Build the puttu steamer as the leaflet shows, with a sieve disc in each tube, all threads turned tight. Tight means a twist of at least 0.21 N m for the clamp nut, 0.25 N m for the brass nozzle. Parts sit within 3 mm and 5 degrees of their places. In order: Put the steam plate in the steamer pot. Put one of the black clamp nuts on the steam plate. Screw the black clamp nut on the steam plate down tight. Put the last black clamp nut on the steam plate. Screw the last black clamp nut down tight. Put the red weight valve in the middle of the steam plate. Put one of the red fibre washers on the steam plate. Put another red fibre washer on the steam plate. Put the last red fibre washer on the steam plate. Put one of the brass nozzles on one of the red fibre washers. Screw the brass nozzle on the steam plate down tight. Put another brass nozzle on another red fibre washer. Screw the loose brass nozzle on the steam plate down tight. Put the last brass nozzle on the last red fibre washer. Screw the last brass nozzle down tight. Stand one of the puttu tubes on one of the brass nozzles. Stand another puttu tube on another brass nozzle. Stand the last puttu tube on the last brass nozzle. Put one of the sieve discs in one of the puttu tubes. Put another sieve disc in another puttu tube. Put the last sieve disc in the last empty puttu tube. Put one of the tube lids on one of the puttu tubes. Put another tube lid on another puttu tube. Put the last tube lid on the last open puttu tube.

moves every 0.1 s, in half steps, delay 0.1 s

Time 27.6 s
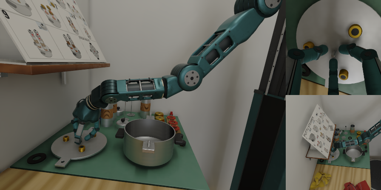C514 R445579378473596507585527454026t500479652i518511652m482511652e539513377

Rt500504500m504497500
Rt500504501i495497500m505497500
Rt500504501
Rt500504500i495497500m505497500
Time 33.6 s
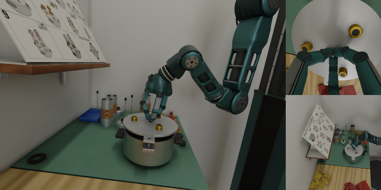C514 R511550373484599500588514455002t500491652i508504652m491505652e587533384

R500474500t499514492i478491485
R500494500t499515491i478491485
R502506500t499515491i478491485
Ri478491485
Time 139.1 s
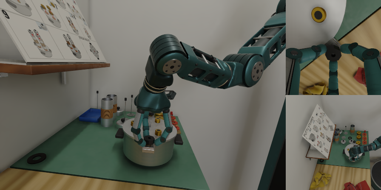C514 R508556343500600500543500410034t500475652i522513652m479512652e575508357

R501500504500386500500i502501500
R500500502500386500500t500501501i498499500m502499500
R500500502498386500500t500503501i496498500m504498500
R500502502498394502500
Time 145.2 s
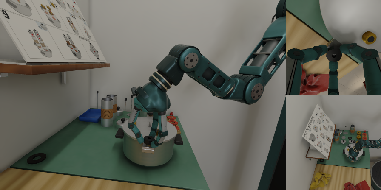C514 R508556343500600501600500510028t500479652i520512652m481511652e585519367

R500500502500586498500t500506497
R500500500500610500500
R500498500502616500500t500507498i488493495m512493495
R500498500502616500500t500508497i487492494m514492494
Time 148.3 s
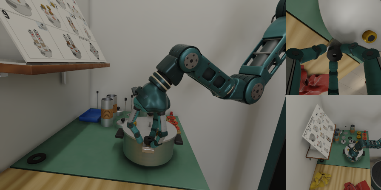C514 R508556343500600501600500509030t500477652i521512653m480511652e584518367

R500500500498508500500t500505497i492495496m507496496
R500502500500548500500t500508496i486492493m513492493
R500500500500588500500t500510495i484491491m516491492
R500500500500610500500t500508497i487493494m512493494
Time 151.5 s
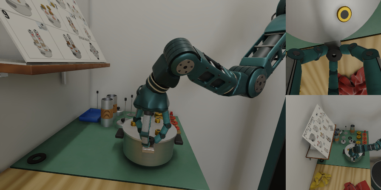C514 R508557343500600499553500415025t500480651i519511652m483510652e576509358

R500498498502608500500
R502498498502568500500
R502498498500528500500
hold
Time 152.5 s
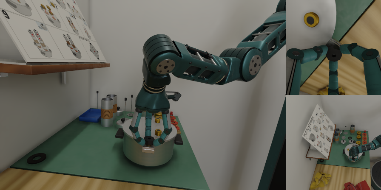C514 R508556343500600500504500400028t500478651i520512652m481511652e568500355

R500500498500412500500t500498500i502501500m498501500
R502500500500388500500t500497500i503501500m497502500
R500500500500384500500
R500500502500384500500t500499499
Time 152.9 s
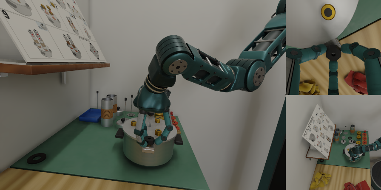C514 R508556343501600500561499421033t500475651i523513652m479512652e578511359

R500500502500384502500t500500501i498499501m501499501
R500500502500384502500t500502501i497498500m503498500
R500502502500394500500i496498500m503498500
R500500502498430500500t500504501i495497500m503498500
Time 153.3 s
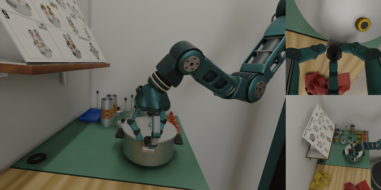C514 R508556343500600501600500490032t500475652i522513653m480511652e584518366

R498500502498470500500t500502500i498499500m500500501
Rt500503499i495497498m504497498
R500502500500510500500t500506497i490494495m511494495
R500502500500548500500t500510495i484491491m517490491
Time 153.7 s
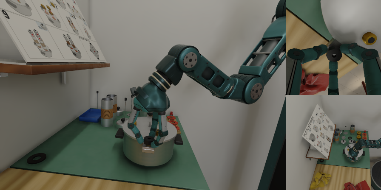C514 R508556343500600500599500512028t500479652i520512653m481511653e584518367

R500500500500588500500t500510495
R500500500500610500500t500507497i488493494m513493494
R500498500502614500500t500508496i486492493m514492492
R500498498502616500500t500509496m515491492
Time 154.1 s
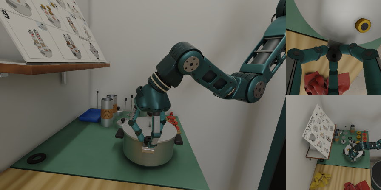C514 R508557343500600499588499453025t500480651i519511652m482510652e581514361

R500498498502618500500
R500498498500616500500
R500498498500608500500t500507497i489493495m511494495
R500498498500570500500t500502499i496498498m504498498
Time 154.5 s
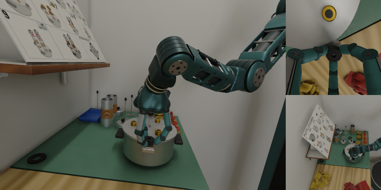C514 R508557343500600500525500403025t500480651i519511652m482510652e570502355

R500498498500530500500t500499500i501500500m499500500
Rt500499500m499501500
R500498498500490498500t500499500i501501500m498501500
R500500498500452498500t500498500i502501500m498501500
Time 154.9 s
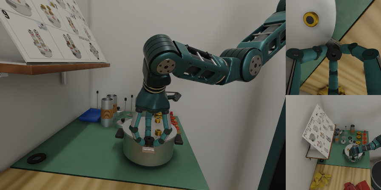C514 R508557343500600500504500400029t500478651i521512652m481511652e568500355

R502500498500412500500t500497500i503502500m497502500
R502502500500390500500t500497499
R502500502500384500500i501501500
R501500504500384500500t500500499
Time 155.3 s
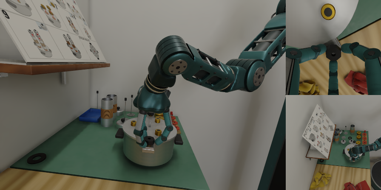C514 R508557343501600500561500420035t500474651i523514652m478512652e578511359

R501500504500384502500t500500501i498499500m502499500
R500500502498386502500t500505502i496498501m503498501
R500500502498394500500t500503501i496498500
R500500500500430500500t500503501i496498500m504498500
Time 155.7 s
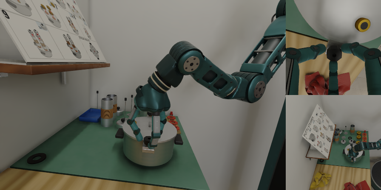C514 R508556343500600500599500490032t500476652i522512653m480512653e584518366

R500500500500470500500t500501500i497498499
Rt500505498i492495496m508496496
R498502502500508500500t500509496i486492493m513492493
R498502502500544500500t500512495i482490491m517490491
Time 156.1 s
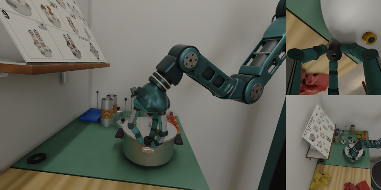C514 R508556343500600500599500511027t500479652i520512652m481511652e584518367

R498500500500576500500
R498498500500562500500t500510496
R500498500t500509496
R500498500500504502500
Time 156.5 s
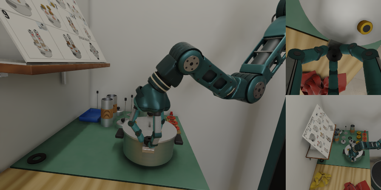C514 R508557343500600500596499474025t500481651i519511652m482510652e583517364

hold
hold
hold
hold
hold
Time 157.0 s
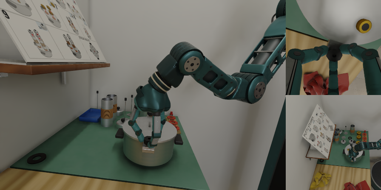C514 R508557343500600500596500474025t500481651i519511652m482510652e583517364

R500498502
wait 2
Rt500517491i474486484m524487484
Rt500525485i465480474m534481474
R500498502500510500500t500526484i464480473
R500498502500522500500t500525485m534481474
R500498502500532500500m534481474
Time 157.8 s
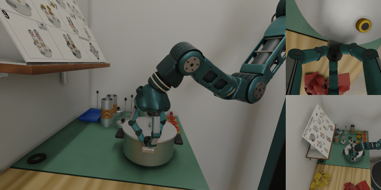C514 R508557343500600500594500467023t500482650i519511652m483510651e583516363

R500498502500538500500m534481474
R500496502500538500500m534482474
R500498502500538500500
R502498502500538500500
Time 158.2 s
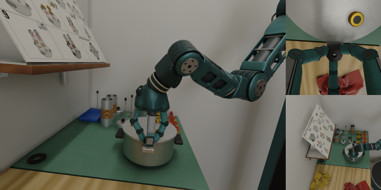C514 R508557343500600500583500444023t500482650i519511652m483510651e581514361

R502496502500538500500
R502498500500538500500
R502498500500538500500
R502496500500536500500i464480473m533482475
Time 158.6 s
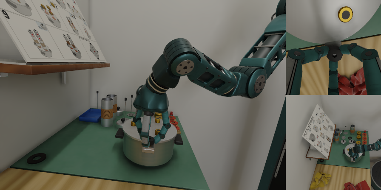C514 R508557343500600500565500424023t500482650i519511652m484509651e578511359

R502496500500536500500m533482475
R502496500500538500500m533482475
R502496500500540500500m533482475
R502496500500540500500i464480473m533483475
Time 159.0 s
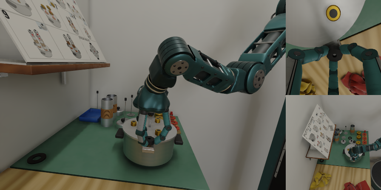C514 R508557343500600500544500410023t500482650i519511652m484509651e574507357

R502496500500538500500i464480473m533483475
R502496500500530500500i464480473m533483475
R502496500500518500500i464480473m533483475
Ri464480473m533483476
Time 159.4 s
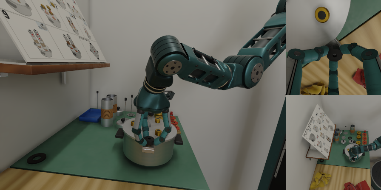C514 R508557344500600500526500403023t500482650i520511652m484509651e572504356

Ri464480473m533484476
Ri463480473m533484476
Rt500513494i479489489m518491490
Rt500501500i499500500m501500500
Rt500499500i501500500m499500500
R504498499t500499500i501500500m499501500
Rt500499499i501500499m499501499
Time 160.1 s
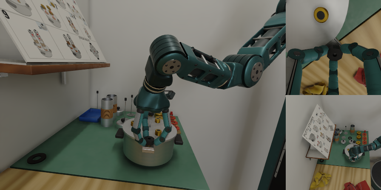C514 R508556344500600500525500403027t500479651i522512653m482510652e571504356

Rt500498499i501501499m499501499
Rt500494500i504502500m493504500
Rt500492501m492505501
Rm494503501
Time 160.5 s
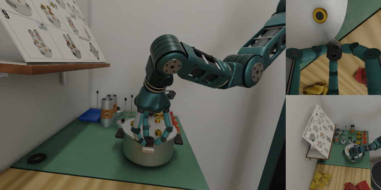C514 R508556343500600500525500403035t500475651i524514652m479512651e572504356

R500500500t500497501
R500492500
R500478500
R500466500
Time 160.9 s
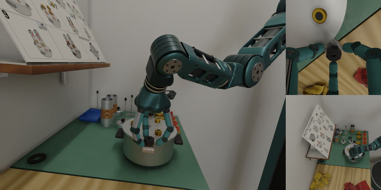C514 R508555343500600500525500403042t500470652i525515652m475515652e571504356

R500464500
R500472500
R500486500
hold
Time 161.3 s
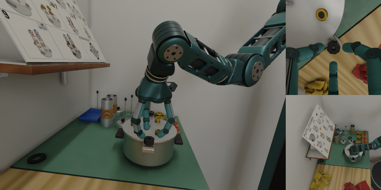C514 R508549343500600500525500403042t500470652i525515652m475515652e571503355

hold
hold
hold
R501494516505498507500t500499500m499501500
R505490538511498514500
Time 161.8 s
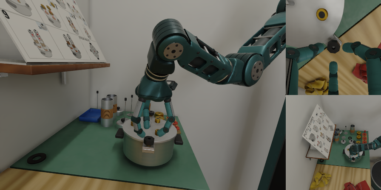C514 R508549344498600501525501403042t500470652i525515652m475515652e572504356

R514488567513500518500
R521488588513504518500
R526490601513508516500
R528494605512510512500
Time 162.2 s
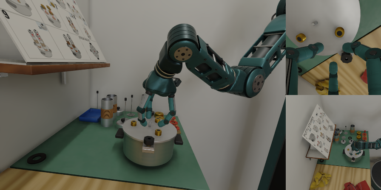C514 R511546361486598510522513403043t500470652i525515652m474515652e580514363

R530498604510512510500
R532502602510512508500
R534504602508512509500
R536506601508512509500
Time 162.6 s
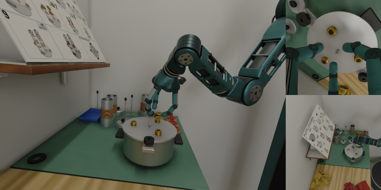C514 R518546382480597517513520403044t500470652i525515652m474515652e589522372

R538508601507512507500
R540510601509512507500
R542512600509512505500
R543514598507512505500
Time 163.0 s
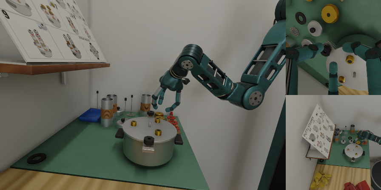C514 R526548403477594524504525403044t500470652i525515652m474515652e598527380

R545516596507510505500
R547518595507510505500
R549520595509510505500
R551522593509512505500
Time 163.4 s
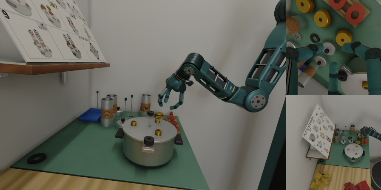C514 R534551421476593528497529404044t500470652i525515652m474515652e606530385

R550524591509512505500
R550524591509512505500
R550524591509512507500
R552526590511512506500
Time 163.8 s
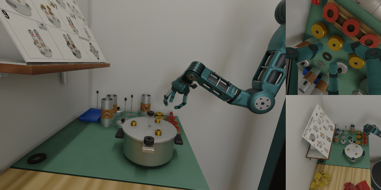C514 R546556443475590536487534407044t500470652i525515652m474515652e617532388

R552528588513514504500
R551526582513514504500
R540520566515516505500
R528516544515514505500
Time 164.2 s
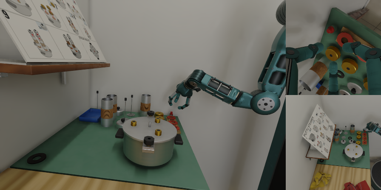C514 R556561459476586546477541412044t500470652i525515652m474515652e623533388

R514510522511510502500
hold
hold
hold
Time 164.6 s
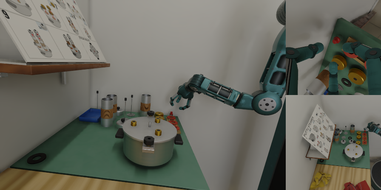C514 R558562462478583551472545415044t500470652i525515652m474515652e623533388

hold
R491514506502512498500t500502500i498499500m502499500
R484530511501522496500t500503499i496498499m503498499
R476536512503530493500t500512496i485491493m515491494
R476532512501530494500t500503500i499499500m502499500
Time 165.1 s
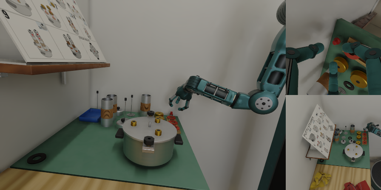C514 R556566464484583553465546418039t500472652i523513652m476514652e616532391

R483518507501520496500t500507498i490495496m509495496
Rt500496502i507504503m495503503
Ri505503502
Rt500496502
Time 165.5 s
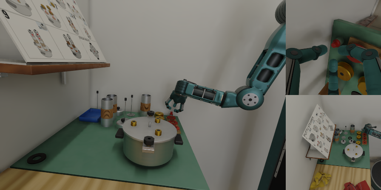C514 R553570465493583556457548424027t500477651i518510650m482511650e610531393

hold
hold
R498502502
hold
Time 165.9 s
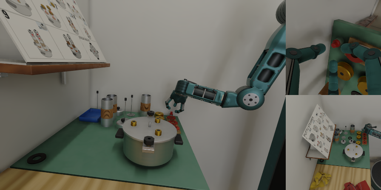C514 R553570465493583555457548423035t500474652i523513652m478513652e610531393

hold
hold
R501516506
R500532514
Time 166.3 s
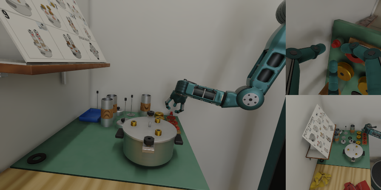C514 R553570465493583555457548423035t500474652i523513652m478513652e610531393

R501540518
R499538518
R501534516
R498526513
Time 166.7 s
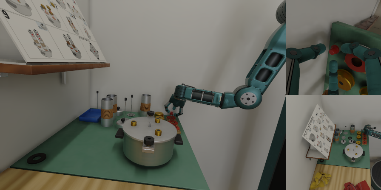C514 R553578469493583555457548423035t500474652i523513652m478513652e608530395

R499514506
R498506502
R500504502i501501501
Rt500501500i500500501m502499500
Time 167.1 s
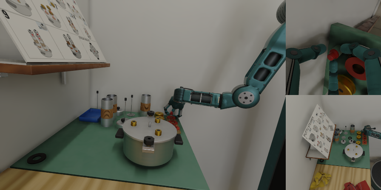C514 R553580470493583556457548423033t500475652i521512652m478513652e608530395

Rt500504500i498499501m504498500
Ri497498501
Rt500504500m504498500
Rt500504500i496498500m504498500
Ri496498500m504498500
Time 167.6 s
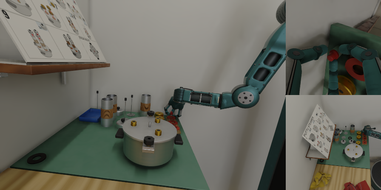C514 R553581470493583555457547423025t500479652i518511653m482511652e608530395

Rt500504501i495497500m504498500
Rt500504501i499500500m499500500
Rt500504501i501500500m499500500
Rt500501499i497498499m503499499
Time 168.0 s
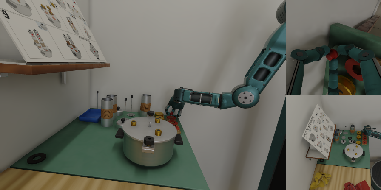C514 R553581470493583555457548423020t500483653i516509653m483510653e608530395

Rt500504498i492496497m508495497
Rt500505497i491495496m510494496
R500496500t500505498i493496497m507496497
R500480500i494497497
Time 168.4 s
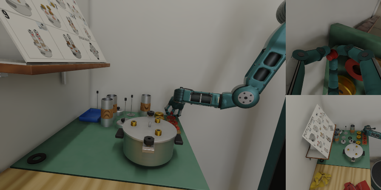C514 R553581470493583555457548423017t500484652i514508653m484509653e608530395

R500462500
R500452500t500504498
R500454500
R500470500
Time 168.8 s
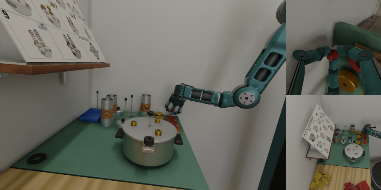C514 R553574470493583555457547423017t500484652i514508652m484509653e609530395

Rt500505498i493496497m507495497
Rt500506497i493495496m508495496
Ri492495496m509494496
R497498496
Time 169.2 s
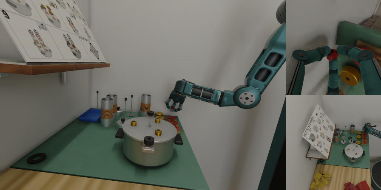C514 R553571470493583555457547423017t500485652i514508652m484509653e609530395

R493492481500496500500
R485484460498490498500m509494495
R476478431498484498500
R470474412498480498500
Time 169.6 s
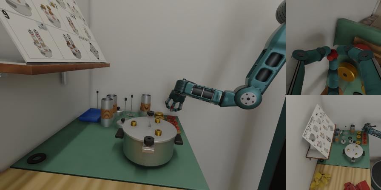C514 R551568465491583554461547421016t500485652i514508652m485509653e610531392

R468472400498478500500m508494495
R466470398496478501500m508494495
R464470399496478499500m508494496
R464470399496478499500m508494496
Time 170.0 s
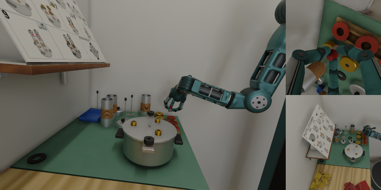C514 R544562445483584551473546415016t500485652i514508652m485509652e613532387

R464470399498478498500m508494496
R462470399498478500500m508493496
R460470399496478501500m508493496
R458470400496478499500m508493496
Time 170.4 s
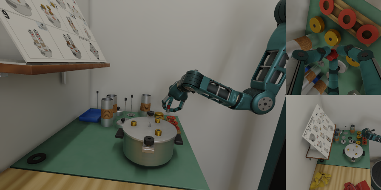C514 R536556424476585547487545412016t500485652i514508652m484509652e612531383

R456468402498478498500m508493496
R457468402498478498500m508493496
R455468404496480501500m508493496
R455470404496480501500i493495496m508493496
